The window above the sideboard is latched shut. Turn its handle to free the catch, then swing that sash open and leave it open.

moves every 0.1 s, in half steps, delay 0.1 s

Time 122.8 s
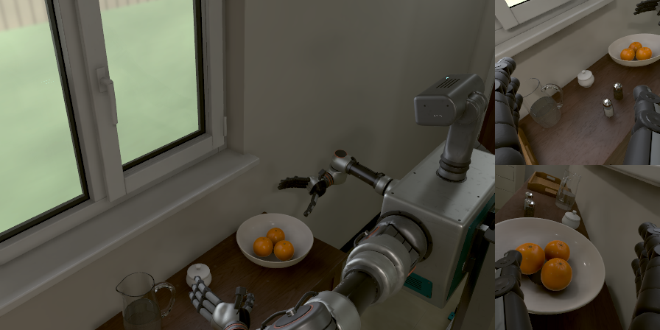C531 R550764630422512439441457568126t500425645i523574647m500574647r477574647e653743603 L489726470479519596592535514126t500576645i523426647m500426647r477426647e526650369

hold
B500503501
B500511502
B500522504
B500533506
B501543509
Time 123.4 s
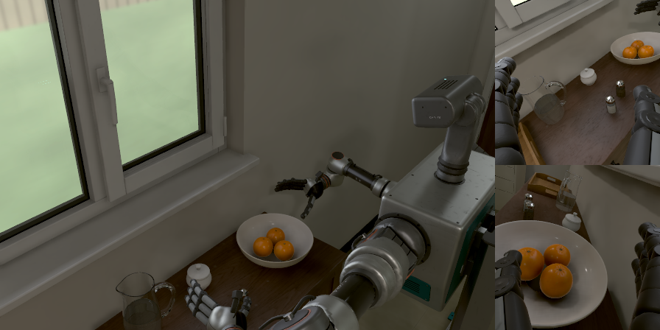C531 R545764625422511438440457568126t500425645i523574647m500574647r477574647e649743600 L486726465478519596592536515126t500576645i523426647m500426647r477426647e524650365

B501551510
B501557511
B502561512
B502564513
B503565513
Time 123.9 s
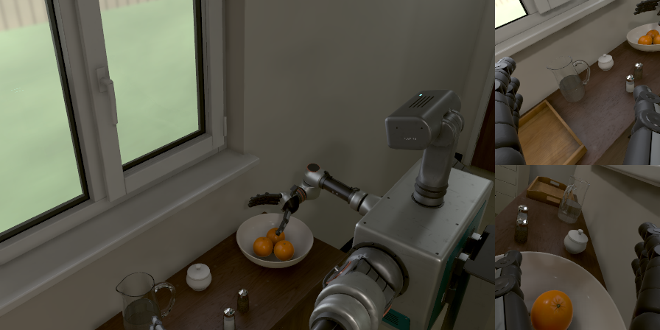C531 R518764598425512435437457565126t500425645i523574647m500574647r477574647e626743579 L466726435474519595592535519126t500576645i523426647m500426647r477426647e510650340

B504564513
B505562513
B505557512
B504551510
B504543508
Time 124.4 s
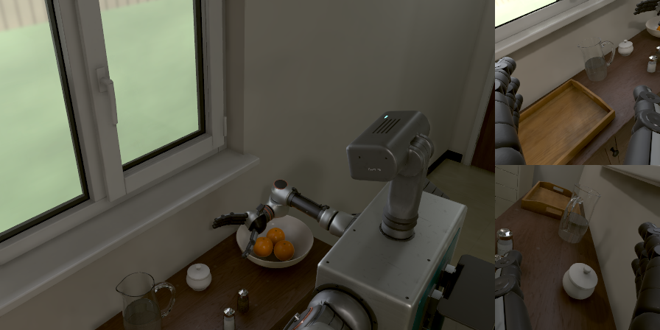C531 R489764567428512432434457562126t500425645i523574647m500574647r477574647e597743553 L444727402469519593591535523126t500576645i523426647m500426647r477426647e493650309

B504534506
B503523505
B501512503
hold
hold
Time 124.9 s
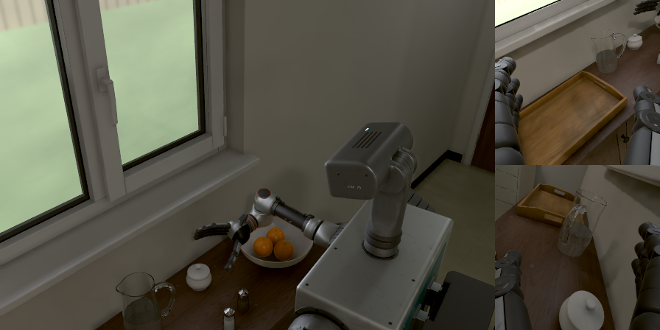C531 R477764555429512430433457560126t500425645i523574647m500574647r477574647e583743541 L435727389468519593590535525126t500576645i523426647m500426647r477426647e485650294

hold
hold
hold
hold
hold
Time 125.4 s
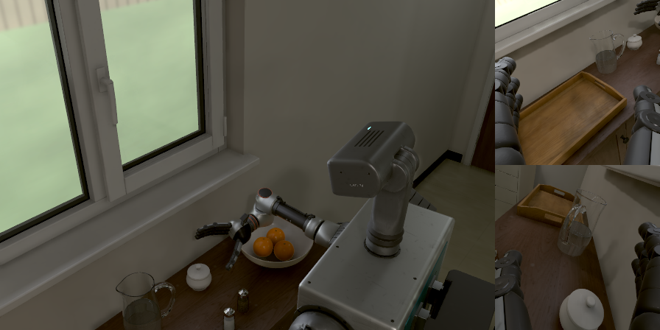C531 R478764556429512430433457561126t500425645i523574647m500574647r477574647e583743541 L436726390467519593590535525126t500576645i523426647m500426647r477426647e485650294

hold
hold
hold
R501480497499504498500t500505500i500495500m500495500r500495500
R504456495498508497500t500510500i500490500m500490500r500490500
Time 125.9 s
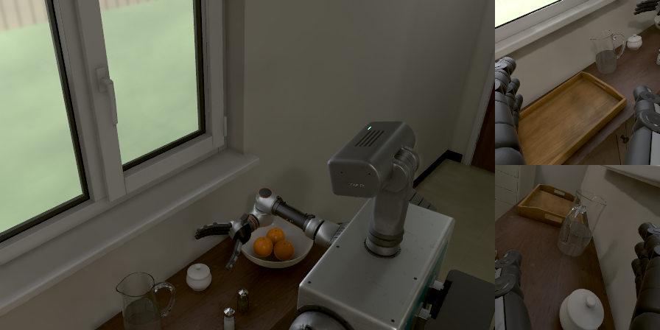C531 R478763556429512431433457561126t500425645i523574647m500574647r477574647e583743541 L436726390467519593590535525126t500576645i523426647m500426647r477426647e485650294

R507432493496514498500t500511500i500489500m500489500r500489500
R508412490493518497500t500510499i500489499m500489499r500489499
R503396491492520495500t500508499i500489499m500489499r500489499
R499386491492524495500t500507500i500489500m500489500r500489500
R492382491491524497500t500506500i500488500m500488500r500488500
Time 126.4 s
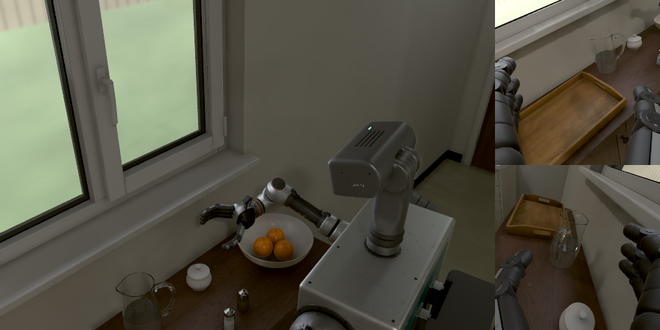C531 R479740554420512442442463573099t500439645i523556646m500556646r477556646e595745540 L436726390467519593590535525126t500576645i523426647m500426647r477426647e485650294

R487382492491524497500t500506500i500487500m500487500r500487500
R484382494490524499500t500508500i500488500m500488500r500488500
R480384494490524499500t500509499i500488500m500488500r500488500
R476384496490524499500t500510499i500488500m500488500r500488500
R472384497490524499500t500510500i500489500m500489500r500489500e454484513
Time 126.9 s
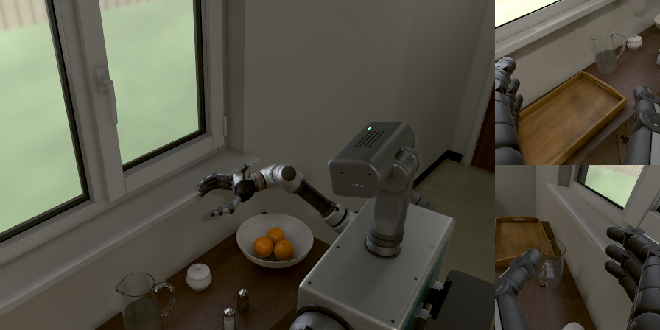C531 R474708552409511461459471587072t500449645i523538647m500538647r477538647e598742545 L436726390467519593590535525126t500576645i523426647m500426647r477426647e485650294

R467386497490524499500t500511500i500495500m500495500r500495500e434484509
R463388498490524499500t500511500i500496500m500496500r500496500e422480508
R460390500488524500500t500512500e410474504
R455392501488524500500t500501500i500499500m500499500r500499500
R449394502488524500500t500508499i500494499m500494499r500494499
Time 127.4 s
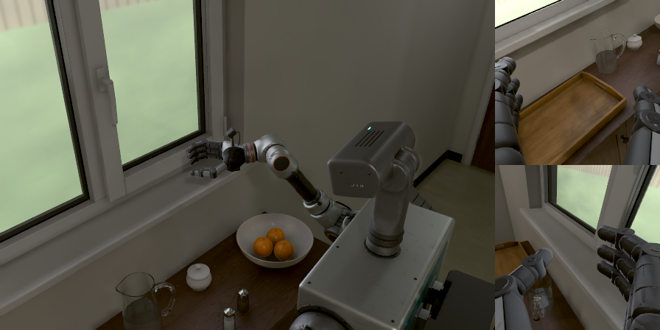C531 R464677553402509481479481596049t500463645i523530647m500530647r477530647e580735549 L436726390467519593590535525126t500576645i523426647m500426647r477426647e485650294

R446394504489524502500t500502500i500499500m500499500r500499500
R441398505489524502500t500505500
R434402505489526502500t500506499i500499500m500499500r500499500
R426408508489526502500t500517496i500492498m500492498r500492498
R423416510489524502500t500501500i500500499m500500499r500500499
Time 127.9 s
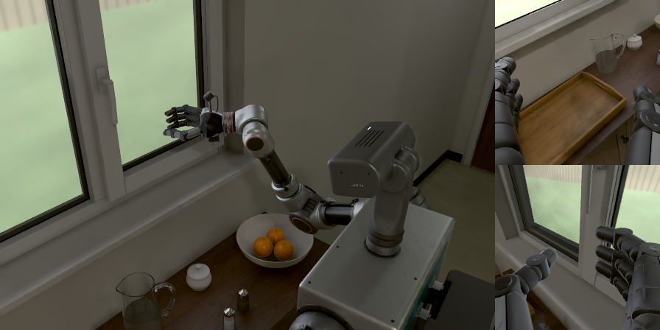C531 R448648555400507502502491600041t500469644i523528646m500528646r477528646e551720547 L436726390467519593590535525126t500576645i523426647m500426647r477426647e485650294

R423432510492522503500t500498501i500503501m500503501r500503501
R426450510495520503500
R436468511495516503500i500503501m500503501r500503501
R447484511495512503500
R461496509497510502500
